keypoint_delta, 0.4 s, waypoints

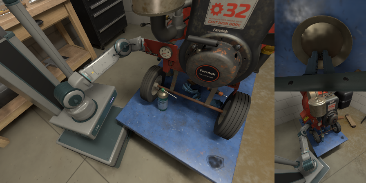R 176 757 766, 12 99 -4, 3 4 100, 10. Base. Camera 775, -12 78 61, 99 15 0

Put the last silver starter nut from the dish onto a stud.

R499491500501500505501499496
